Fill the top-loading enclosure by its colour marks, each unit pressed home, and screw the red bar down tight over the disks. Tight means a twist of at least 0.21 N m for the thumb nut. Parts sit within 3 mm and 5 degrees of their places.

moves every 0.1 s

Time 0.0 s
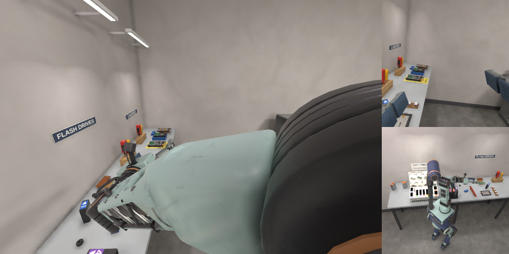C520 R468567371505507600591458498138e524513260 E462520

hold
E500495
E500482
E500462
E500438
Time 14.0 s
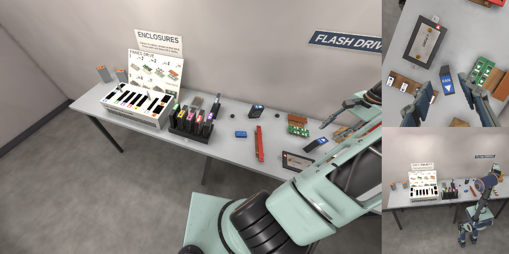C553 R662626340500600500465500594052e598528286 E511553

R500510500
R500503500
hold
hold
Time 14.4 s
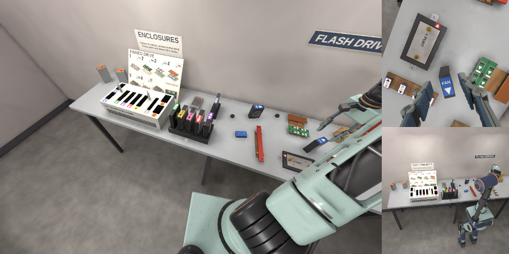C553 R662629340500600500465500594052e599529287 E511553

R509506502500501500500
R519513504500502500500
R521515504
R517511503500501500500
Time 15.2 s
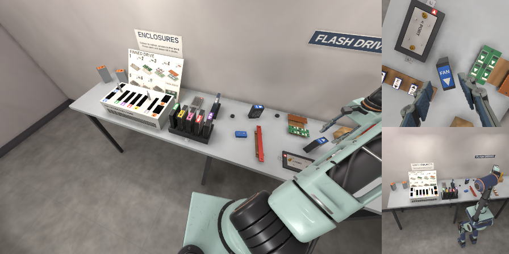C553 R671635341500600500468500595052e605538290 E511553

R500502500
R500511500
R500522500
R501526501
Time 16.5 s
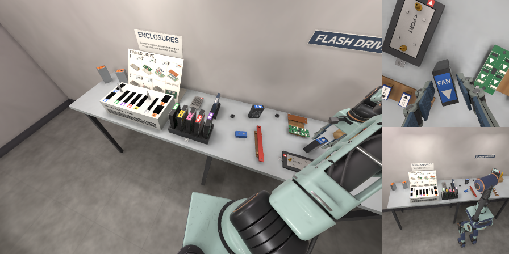C553 R671650341500600500468500595041e608544292 E511553

R500500500500500500460
hold
hold
hold
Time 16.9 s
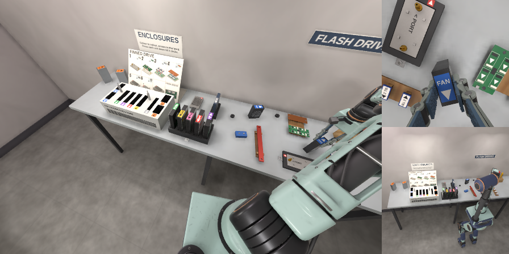C553 R671650341500600500468500595029e608544292 E511553

hold
R500488500
R500474500
R498460501
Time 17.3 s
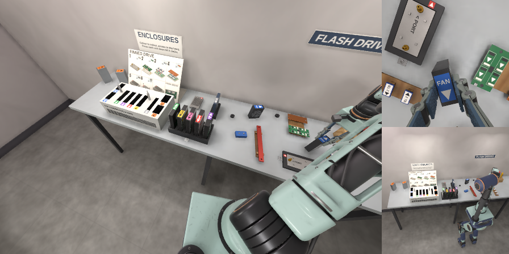C553 R671644341500600500468500595029e607541292 E511553

R494455502500498500500
R487462504500489500500e489480491
R480475506500479500500
R475485508500474500500
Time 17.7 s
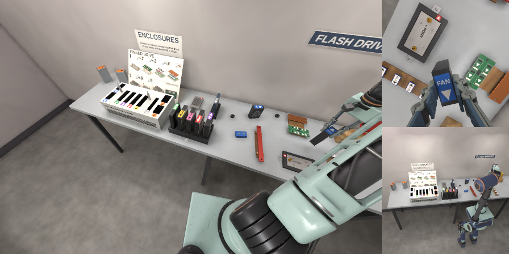C553 R665629343501600500452500588029e601533288 E511553

R470488511500472500500
R468490511500472500500
R468491510501472500500
R468491510501471500500
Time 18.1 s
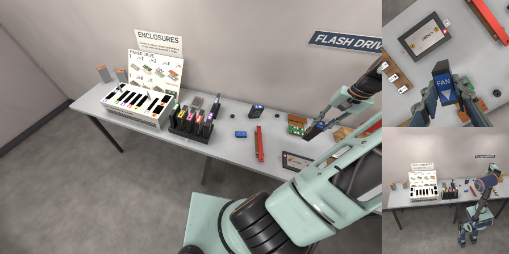C553 R651624348501600501420501559029e595525286 E511553

R469490510500471500500
R468490511500471501500
R468491510500471501500
R469491510501472501500
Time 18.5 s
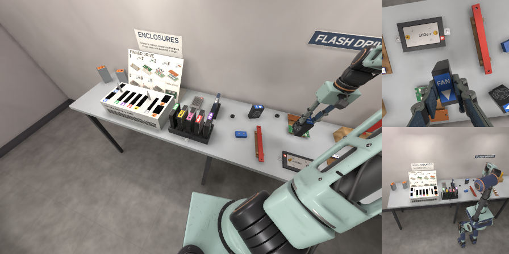C553 R638620352501600502402501519029e590520283 E511553

R468490510501471501500
R468490510501471500500e493493494
R468491510500472500500
R468490510500472501500
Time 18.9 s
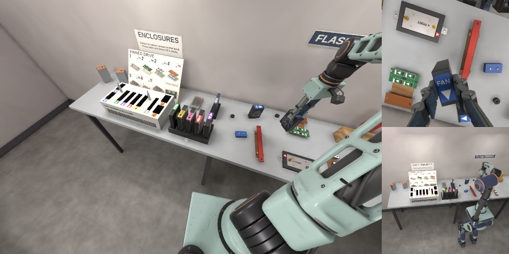C553 R623616357500600503403501475029e586516281 E511553

R469491511501471501500
R469491510501471501500
R468490510500472501500
R468490511500471501500
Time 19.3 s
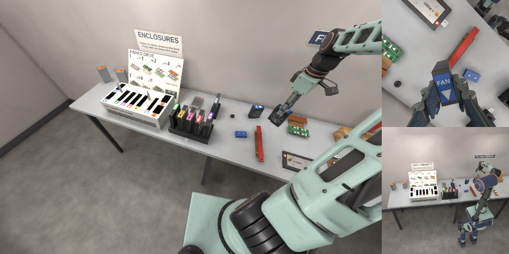C553 R609612361498600503424500435029e583514281 E511553

R469491510500471501500
R469491510500472501500
R467490510501471501500
R468490510501471501500
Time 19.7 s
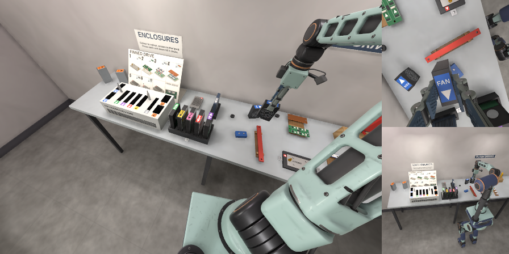C553 R595608366496600502459500409029e581514282 E511553

R468491510500471502500e502504506
R469491511500472502500e504506508
R469491510500472501500e501505509
R468490510500471501500
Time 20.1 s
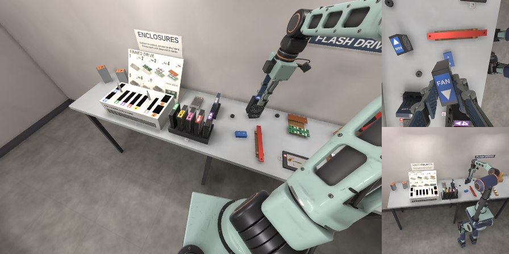C553 R581604370494600500502500400029e581515285 E511553

R468490511500471501500
R469491510500472501500
R469491510500472501500
R468491510500471501500
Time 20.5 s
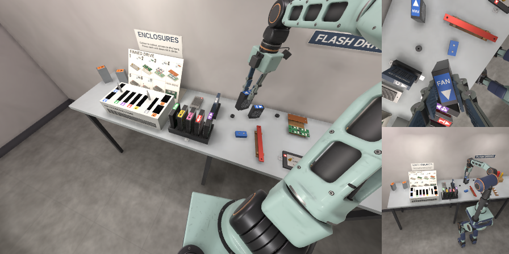C553 R567599375494600497545500411029e580518291 E511553

R468491510500472501500
R468491510499471501500
R469491510499472501500
R470491510500473501500
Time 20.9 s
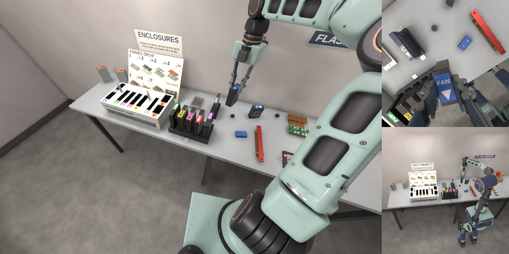C553 R552595379495600493579500439029e577522299 E511553

R472492509500475500500
R479494507500481500500
R486496505500488501500
R494497502500494501500
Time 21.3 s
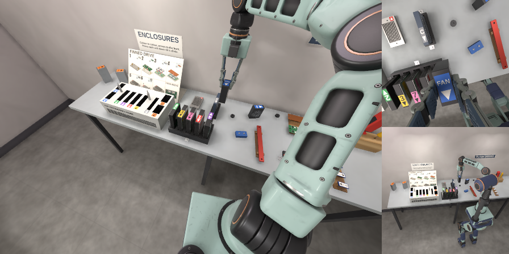C553 R543593382497600492594500465029e574525305 E511553

hold
hold
hold
B500501500
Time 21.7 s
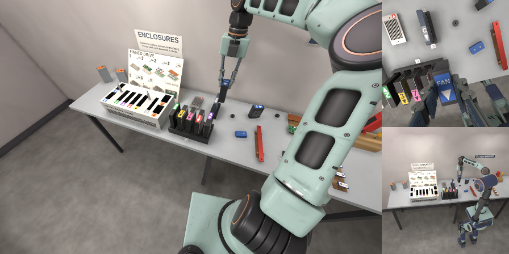C553 R542592382497600492594500466029e574525305 E511553

B500503500
B501505500
B501507500
B501509500
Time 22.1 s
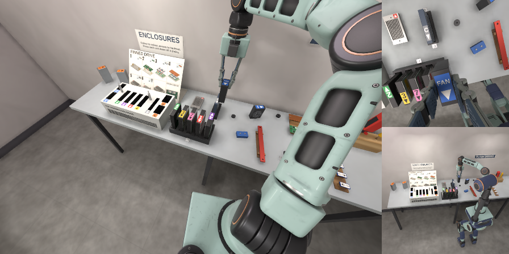C553 R542592382497600492594500466029e574525305 E511553

B502511500
B502513500
B502515500
B503516500
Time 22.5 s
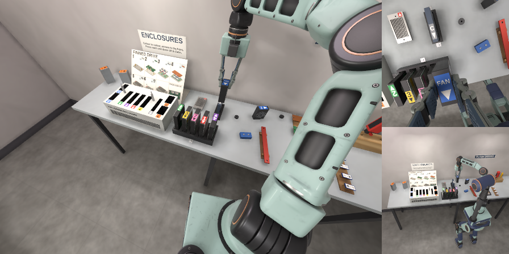C553 R543592382497600492594500466029e574525305 E511553

B503518500
B503520500
B503522500
B504523500
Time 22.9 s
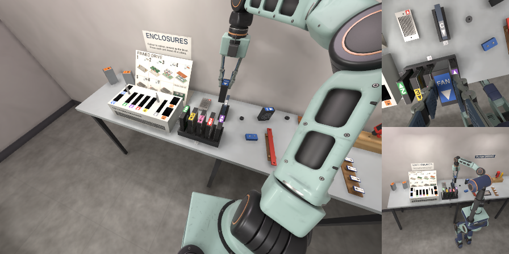C553 R543592382497600492594500466029e574525305 E511553

B504525500
B504527499
B504528499
B504529500
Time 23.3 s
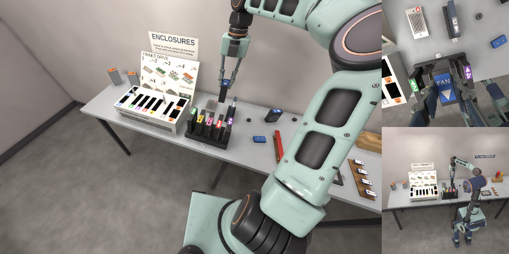C553 R543592382497600492594500466029e574525305 E511553

B505531500
B505533500
B505533500
B505535500
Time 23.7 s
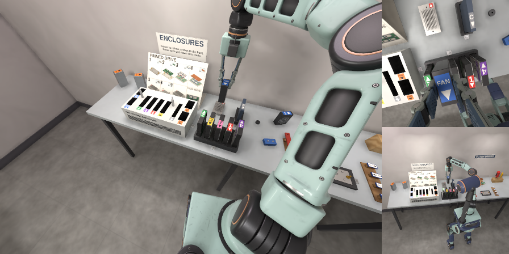C553 R542592382497600492594500466029e574525305 E511553

B506535500
B506536500
B506537500
B505537500
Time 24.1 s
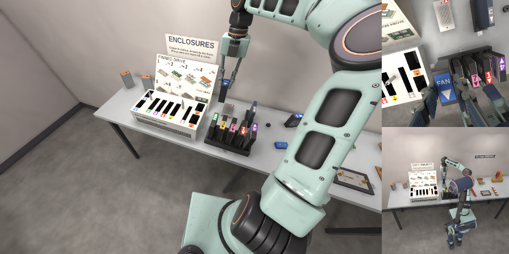C553 R543592382497600492594500466029e574525305 E511553

B505538500
B506539499
B507540499
B506540500
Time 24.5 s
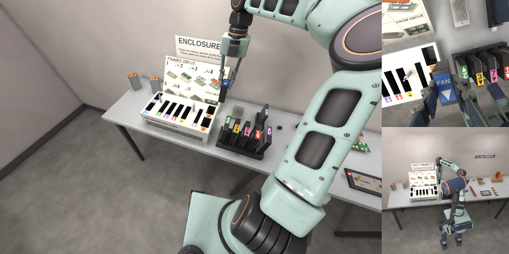C553 R543592382497600492594500466029e574525305 E511553

B506539500
B506540500
B506540500
B506540500
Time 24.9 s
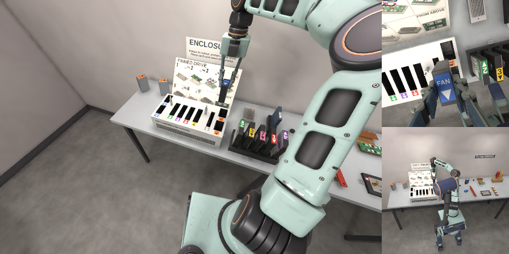C553 R543592382497600492594500466029e574525305 E511553

B506540500
B506539500
B506539500
B506539499
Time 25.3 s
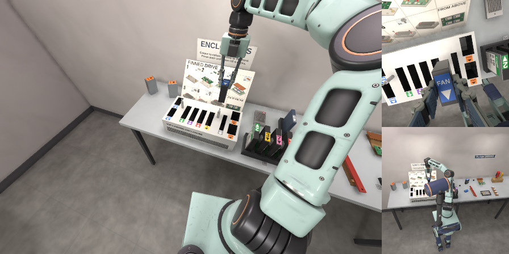C553 R543592382497600492594500466029e574525305 E511553

B506538499
B506537500
B506537500
B505536500
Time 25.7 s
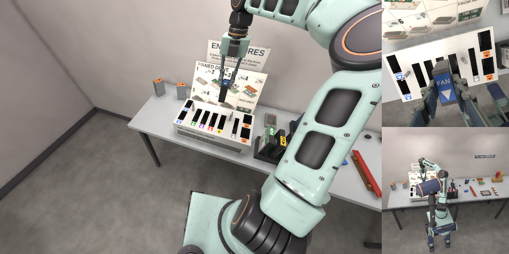C553 R543592382497600492594500466029e574525305 E511553

B505535500
B505533500
B505533500
B505531500
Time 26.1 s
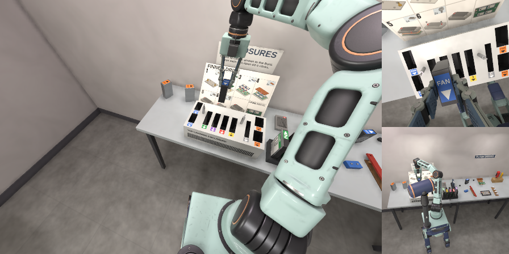C553 R543592382497600492594500466029e574525305 E511553

B505531500
B504529500
B504528499
B504525499
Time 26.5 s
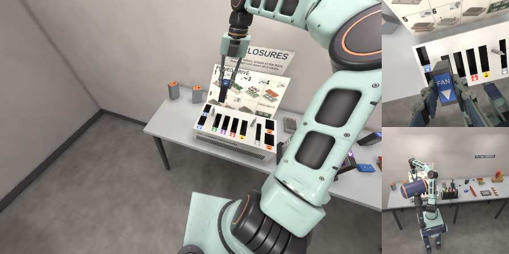C553 R543592382497600492594500466029e574525305 E511553

B504524500
B503523500
B503521500
B503519500
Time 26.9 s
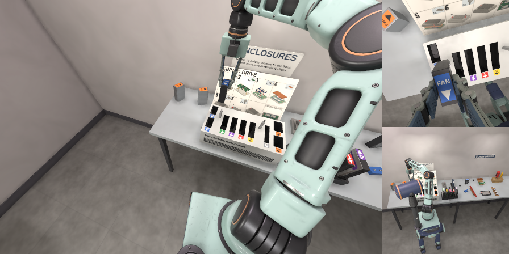C553 R543592382497600492594500466029e574525305 E511553

B503517500
B502516500
B502514500
B502512500
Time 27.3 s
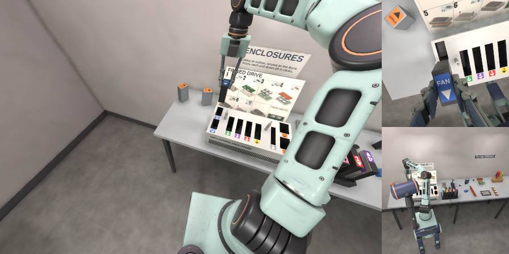C553 R543592382497600492594500466029e574525305 E511553

B502510500
B501508500
B501506500
B501504500
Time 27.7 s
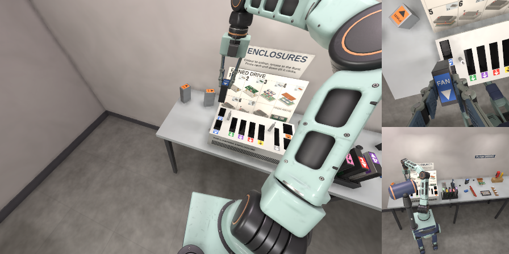C553 R543592382497600492594500466029e574525305 E511553

hold
hold
hold
E491500
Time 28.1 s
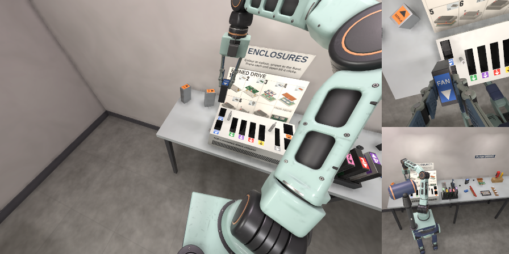C553 R543592382497600492594500466029e574525305 E511553

E468500
E442500
E426500
E433500
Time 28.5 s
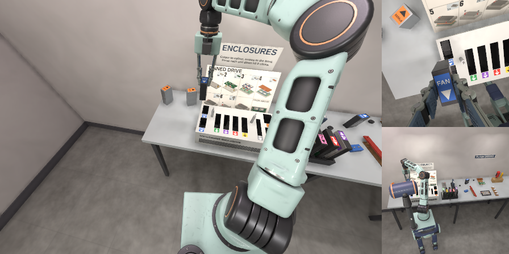C553 R512592387499600491599500485029e558525318 E500553

E457500
hold
hold
hold
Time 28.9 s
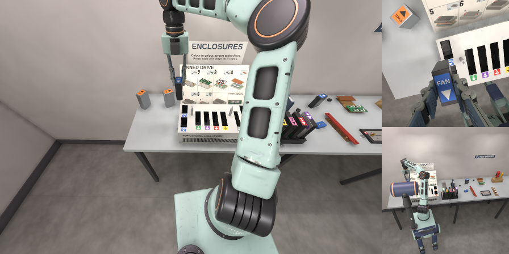C553 R489592387500600491600500500029e544525325 E491553

hold
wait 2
R506500510500501500500
R512502519
R512512519500501501500
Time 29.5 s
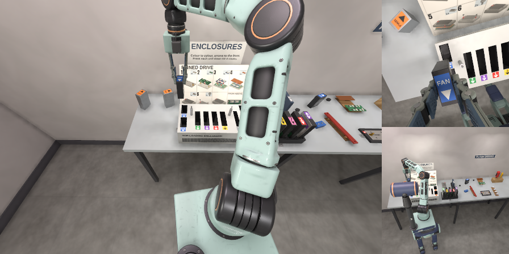C553 R491593391500600491600500499029e544527327 E491553

R508522513
R504529506
R501532502
R500534500
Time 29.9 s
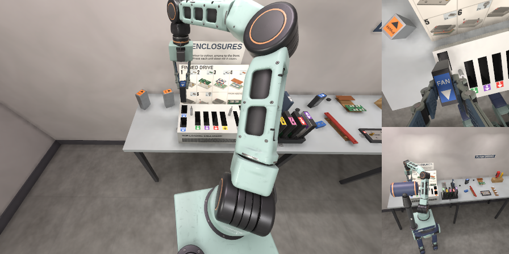C553 R493605394499600491600501499029e546531330 E491553

R500533500
R500528500
R500520499
R500509499
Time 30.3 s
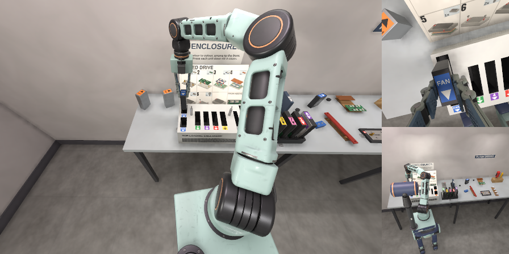C553 R493617394499600491600501499029e547533332 E491553

R500502500
hold
hold
R501504500
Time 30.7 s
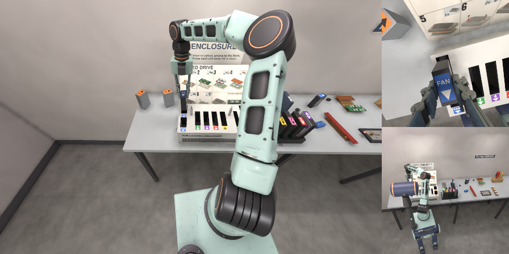C553 R493618394499600491600501499029e547534332 E491553

R501509500500501501500
R501511502
R500509503
R499508504
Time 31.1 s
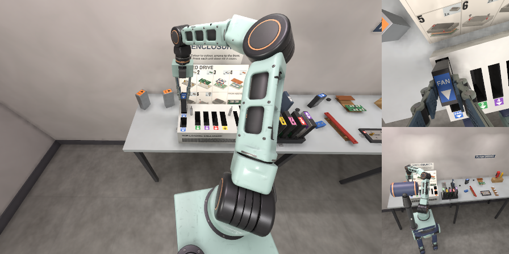C553 R493623395498600491600502498029e548535333 E491553

R500507503501500500500
R500508500502500500500
R501510498504500500500
R500513496506500500500e508495494
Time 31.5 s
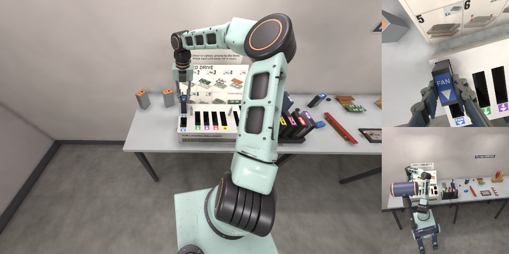C553 R493627395498600495600501498029e548535333 E491553

R500516495506500500500
R500521497504500500500
R500522499
R500519500
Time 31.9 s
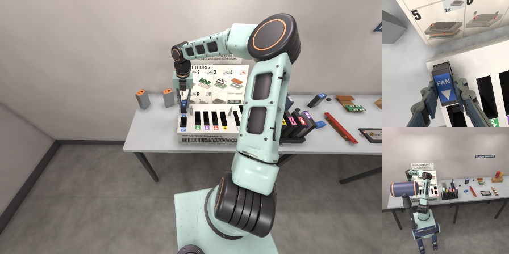C553 R493636394499600500600501498029e550535333 E491553

R499515499
R499512500
R500511500
R500515500
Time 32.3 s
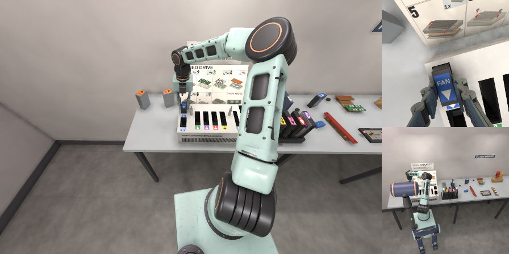C552 R493639394499600501600501498029e550537335 E491553

R500518500
hold
R499517500
R500510500
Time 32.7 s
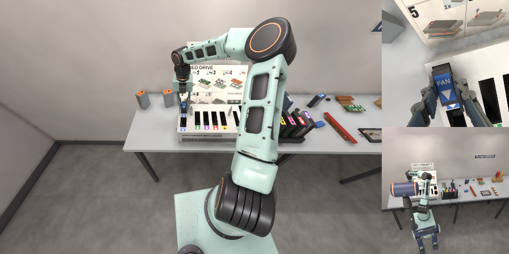C552 R493639395499600501600501498029e549537335 E491553

R500502500
R500501500
R499500500
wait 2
R499501500500500500510
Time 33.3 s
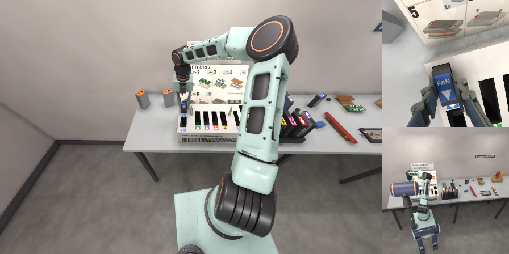C553 R493638394499600501600501498029e550536334 E491553

hold
R500500500
hold
R501495500
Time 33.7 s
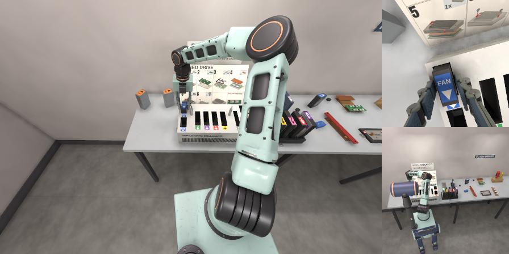C553 R493639394499600501600501498039e550536334 E491553

R500485500
R498477502501499500504
R495472506503497500500
R487473516506494500516
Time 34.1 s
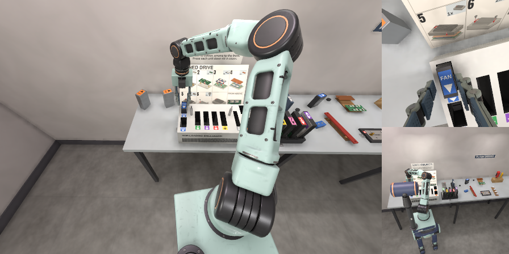C553 R492629395498600503600502500043e550533331 E491553

R477478526510490500500
R471483532513487501518
R470483533515487502500
R471483533515487502519e491503504
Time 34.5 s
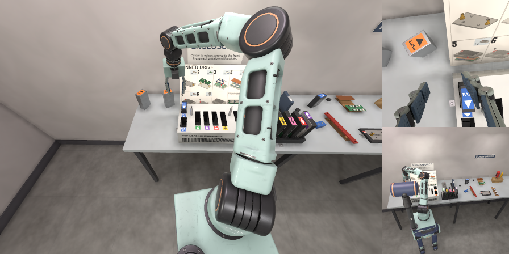C553 R481620408495598520598501518067e544532332 E491553

R470482534515486503500
R470489533514487504517
R472498531513488505500
R479513523510490504500
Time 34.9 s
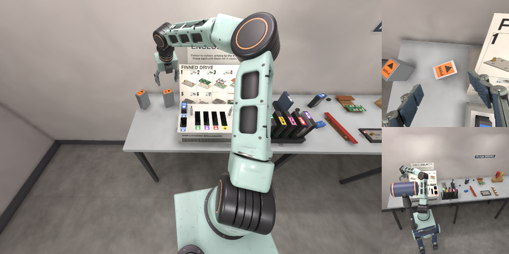C553 R468616422485591538593500537089e540536335 E491553

R490529512506495502500
R498533503
R500525500
R501514499
